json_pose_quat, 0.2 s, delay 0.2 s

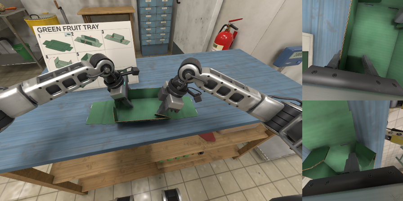R 409 -85 28, 2 37 -93, -100 4 0, 0. L 506 36 21, 14 -32 -94, -99 4 -16, 60. Base. Head -7 47. Camera 118 -10 412, 68 -9 -73, -13 -99 0
{"right": {"position": [0.409, -0.085, 0.028], "rotation": [0.137, -0.680, 0.708, 0.131], "gripper": 0.000}, "left": {"position": [0.506, 0.036, 0.021], "rotation": [0.057, 0.671, -0.720, 0.166], "gripper": 0.060}, "base": [0.000, 0.000, 0.000], "head": [-0.129, 0.813]}

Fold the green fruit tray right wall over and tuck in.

{"right": {"position": [0.439, -0.139, 0.034], "rotation": [0.129, -0.681, 0.710, 0.124]}, "left": {"position": [0.506, 0.036, 0.013], "rotation": [0.054, 0.671, -0.720, 0.168]}}
